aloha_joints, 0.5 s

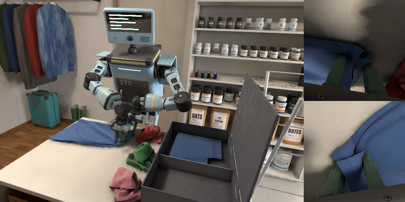R joints 105 -11 -111 63 -96 72 80, 496 98 816, 12 -6 -99, -4 -100 6, 28. L joints 89 36 -105 132 30 -85 103, 369 113 818, 44 -6 -90, 3 100 -5, 28. Torso joints 444. Base. Camera 1412 606 1467, -89 -30 -35, -33 94 4
[1.555, 0.637, -1.834, 2.312, 0.532, -1.478, 1.791, 0.26, 1.825, -0.196, -1.929, 1.097, -1.678, 1.251, 1.397, 0.25, 0.444, 0.000, 0.000, 0.000]

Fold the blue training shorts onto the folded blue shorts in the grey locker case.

[1.543, 0.585, -1.824, 2.288, 0.534, -1.510, 1.806, 0.08, 1.830, -0.148, -1.933, 1.154, -1.689, 1.235, 1.409, 0.08, 0.444, 0.000, 0.000, 0.000]
